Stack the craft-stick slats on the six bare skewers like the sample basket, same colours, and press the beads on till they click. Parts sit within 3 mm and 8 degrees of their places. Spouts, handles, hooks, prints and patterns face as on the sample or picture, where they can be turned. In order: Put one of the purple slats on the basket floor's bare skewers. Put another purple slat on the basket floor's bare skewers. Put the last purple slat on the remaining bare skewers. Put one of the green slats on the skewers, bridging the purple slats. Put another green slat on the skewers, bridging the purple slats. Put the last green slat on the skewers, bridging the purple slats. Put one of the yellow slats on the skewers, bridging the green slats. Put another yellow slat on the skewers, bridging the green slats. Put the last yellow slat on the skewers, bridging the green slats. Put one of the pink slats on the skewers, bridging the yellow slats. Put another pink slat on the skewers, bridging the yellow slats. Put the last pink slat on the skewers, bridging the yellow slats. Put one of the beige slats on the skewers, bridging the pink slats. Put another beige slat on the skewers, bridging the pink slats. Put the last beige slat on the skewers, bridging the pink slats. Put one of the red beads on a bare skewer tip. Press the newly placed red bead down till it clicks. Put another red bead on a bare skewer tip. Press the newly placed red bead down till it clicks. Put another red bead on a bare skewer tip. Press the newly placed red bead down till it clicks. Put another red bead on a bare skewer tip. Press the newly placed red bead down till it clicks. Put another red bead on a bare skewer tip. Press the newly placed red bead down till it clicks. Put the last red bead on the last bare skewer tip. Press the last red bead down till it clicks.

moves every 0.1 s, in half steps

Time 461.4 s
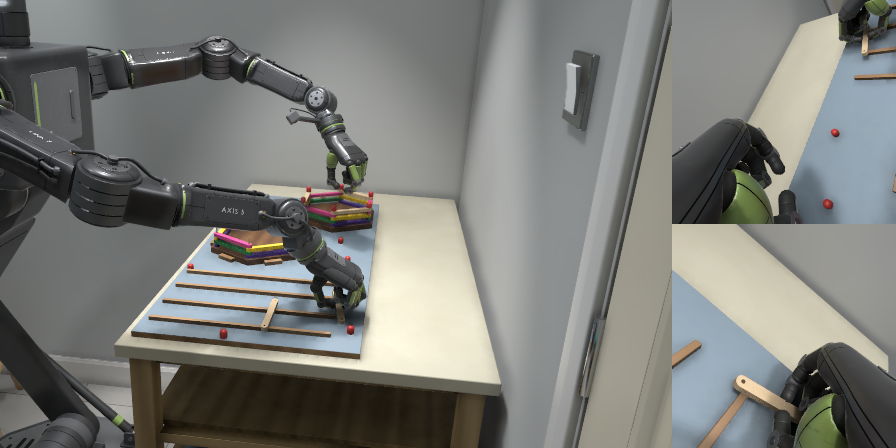C521 R509642507500600508600499507001t518534606i519557607m507544567r490540559l479539554e418576467 L509612596500600499431500572008t517470606i518436608m506456574r490460566l478461559e428543644

R487476509m500501498l500501499
R476468520500502500500r499502500
R461464541498504500500m500500501l500501500e501478488
R443464562498504500500t500501499e501480490
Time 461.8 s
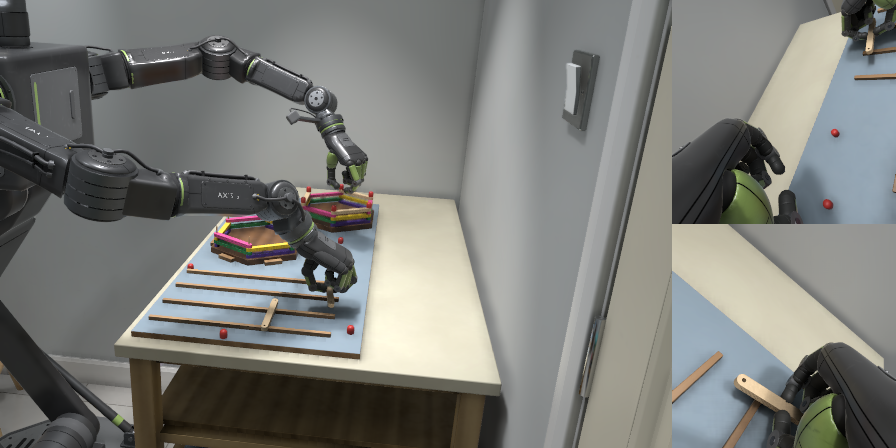C521 R503636514501600507600499505002t518534606i518557608m507544566r490541559l479541553e418573464 L509612596500600499431500572008t517470606i518436608m506456574r490460566l478461559e428543644

R434464573498504500500m500499502r500500501l500500501e504484498
R430466577498504500500e507490509
R430466577498504500500e511490517
R430468577498504502500e512488523
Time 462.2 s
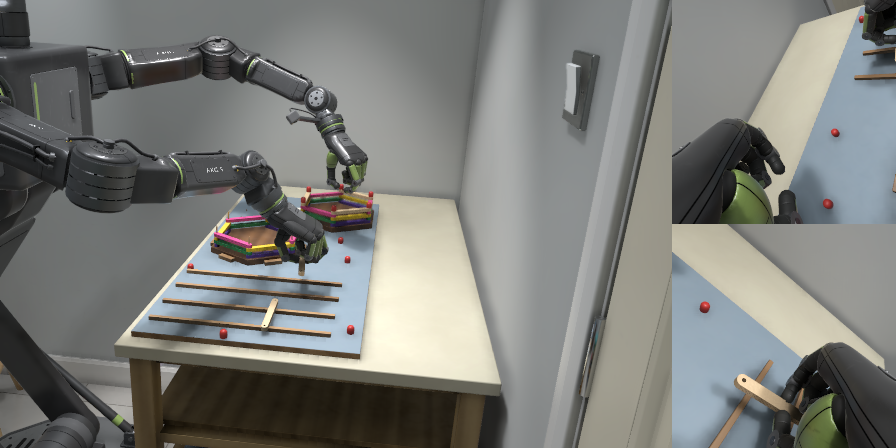C521 R489629530501600506600498502001t518534606i518557608m507544567r490541560l478540554e419570464 L509612596500600499431500572008t517470606i518436608m506456574r490460566l478461559e428543644

R430474575498506502500i500498499m500500501
R432476577498506502500
R432478577498504500500
R432482577496504500500
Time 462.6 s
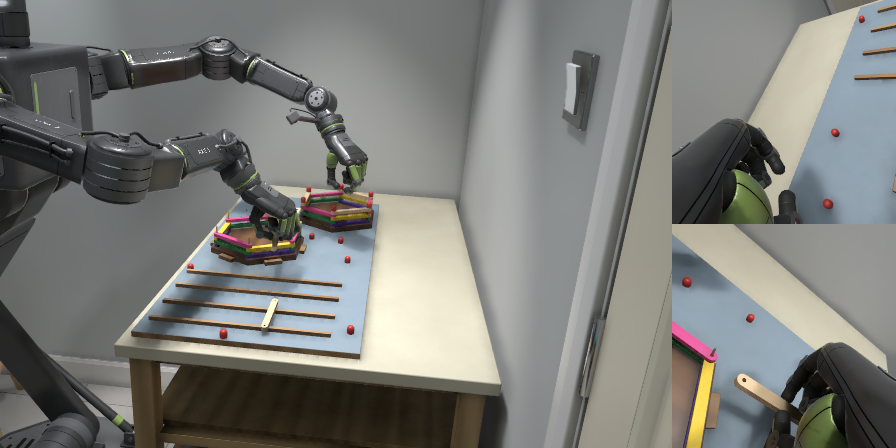C521 R474624547502600504600499498001t518534606i518557608m507543568r490541560l478540554e422570472 L509612596500600499431500572008t517470606i518436608m506456574r490460566l478461559e428543644

R430486575496504502500
R430488575498504502500e515498567
R432492575498504500500e512496571
R432494577498504500500
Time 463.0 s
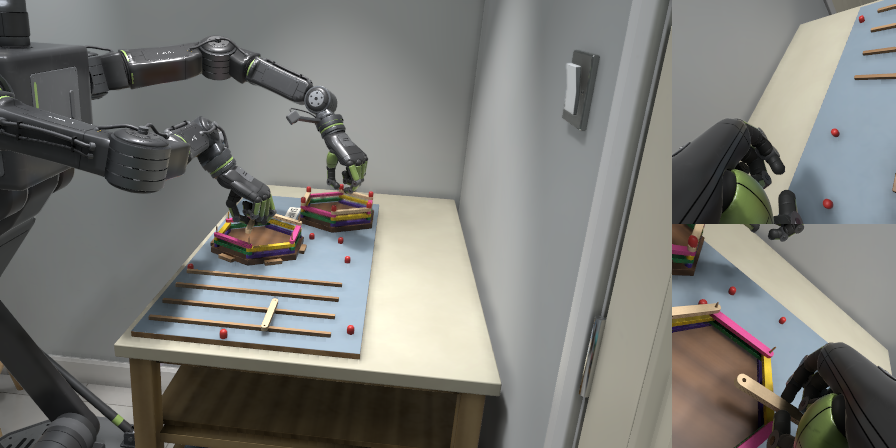C521 R460623563501600502600499494001t518534606i518557608m507543568r490541560l478540554e425570486 L509612596500600499431500572008t517470606i518436608m506456574r490460566l478461559e428543644

R430496577498504502500
R430500575498506502500
R439504565
R447508556498504500500
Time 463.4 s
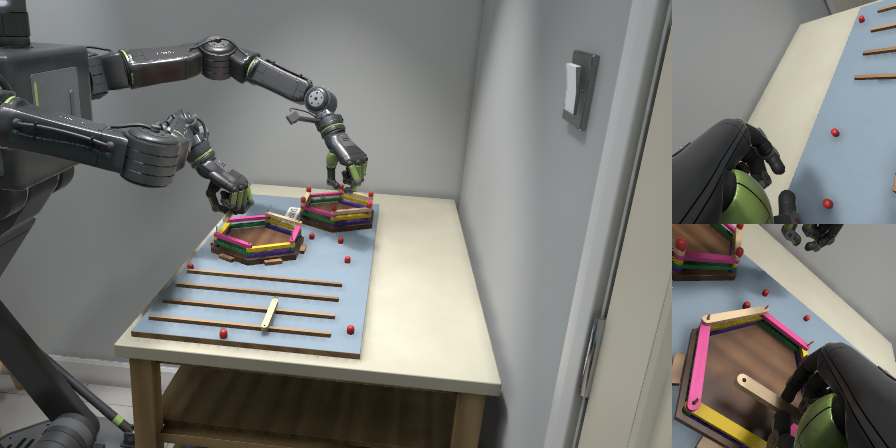C521 R448623577501600500600499491001t518534606i518557608m507543568r490541560l478540554e424572503 L509612596500600499431500572008t517470606i518436608m506456574r490460566l478461559e428543644

R461508539
R474508524
R489506509e491522513
R496502502e492524505
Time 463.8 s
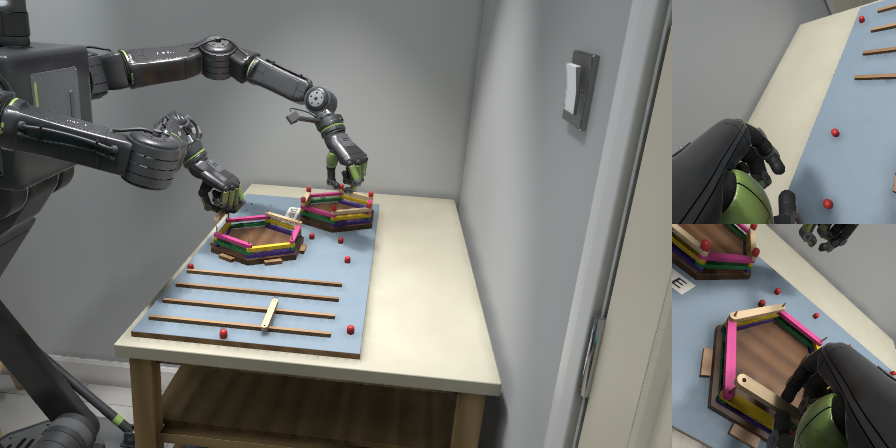C521 R442626584501600500600499490001t518534606i518557608m507543568r490541560l478540554e422576510 L509612596500600499431500572008t517470606i518436608m506456574r490460566l478461559e428543643

hold
hold
hold
R496502498500502496500
R496506498499502490500
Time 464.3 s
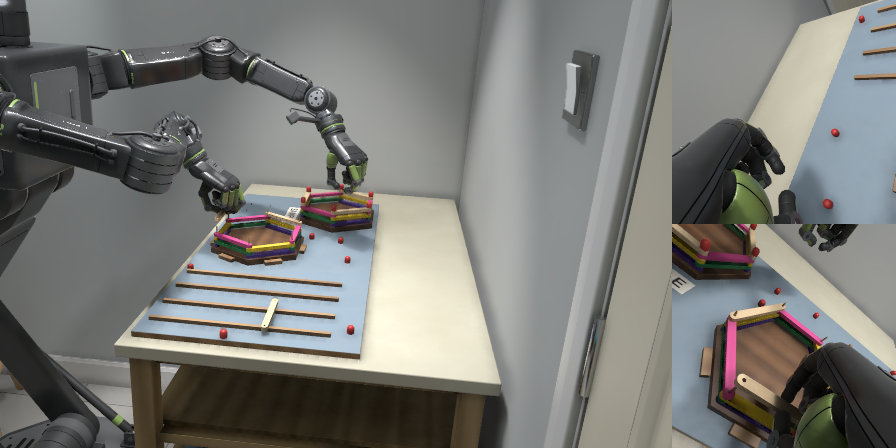C521 R442626584502600500599498490001t518534606i518557608m507543568r490541560l478540554e422577510 L509612596500600499431500572008t517470606i518436608m506456574r490460566l478461559e428543643

R496508498499502488500
R498508500499502488500e493518507
R498506500e492524505
R498504498e492520501
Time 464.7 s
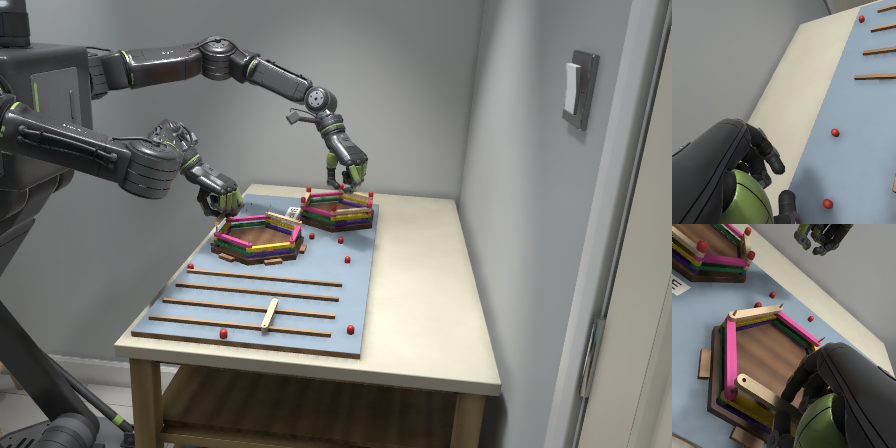C521 R442628584509600499599491489001t518534606i518557608m507543568r490541560l478540554e421581511 L509612596500600499431500572008t517470606i518436608m506456574r490460566l478461559e428543643

R498502496
R498504498
R498506498
R498506498e494516502
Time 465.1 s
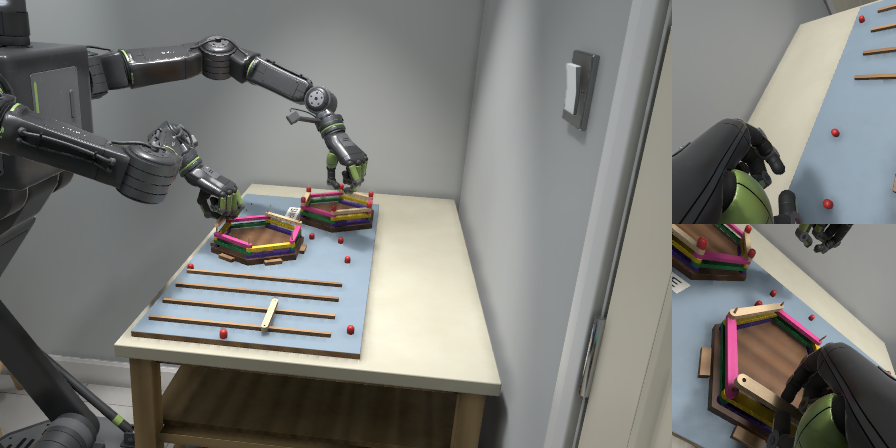C521 R442629584509600499599491488001t518534606i518557608m507543568r490541560l478540554e420582511 L509612596500600499431500572008t517470606i518436608m506456574r490460566l478461559e428543643

hold
hold
hold
hold
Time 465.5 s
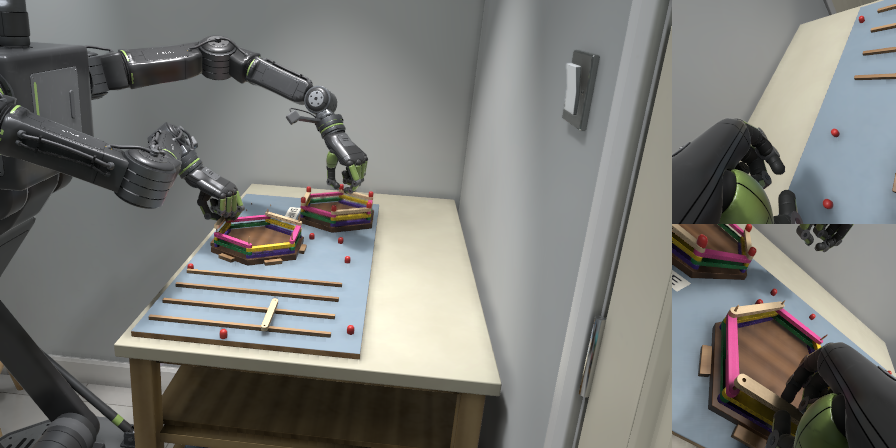C521 R443630584509600498599491488001t518534606i518557608m507543568r490541560l478540554e419584511 L509612596500600499431500572008t517470606i518436608m506456574r490460566l478461559e428543643

R496504500500500498500e496510502
R496512500e490522501
R498514500e490522501
R498508498e492516501
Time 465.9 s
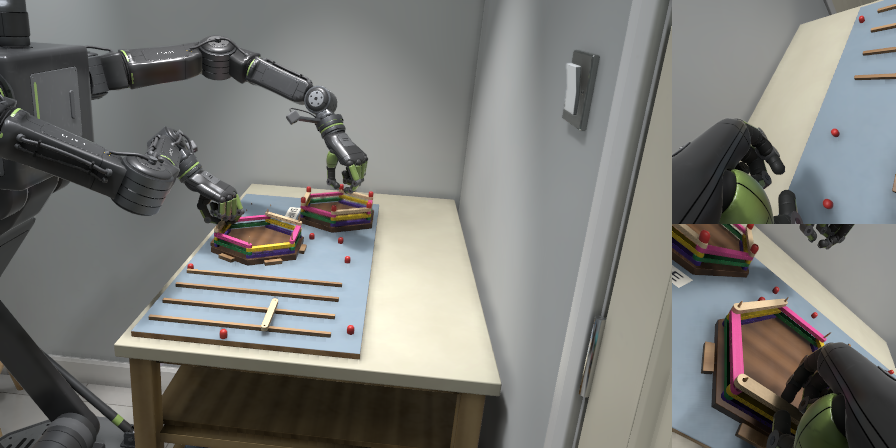C521 R442632584510600498599490488001t518534606i518557608m507543568r490541560l478540554e418587511 L509612596500600499431500572008t517470606i518436608m506456574r490460566l478461559e428543643

R498504498e494512500
hold
hold
Ri501497498r500500501
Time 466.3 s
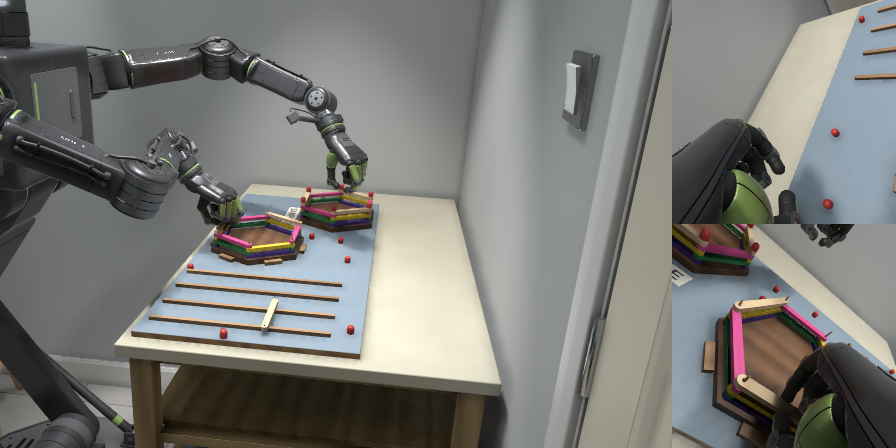C521 R443633584510599498599490488001t518534606i518557608m507543568r490541560l478540554e417589511 L509612596500600499431500572008t517470606i518436608m506456574r490460566l478461559e428543643

Rt500501500i501498499
Rt500501500i500499500r500501500
R498496498t500499500i499501500r500500499
R498494498t500496501i499503500
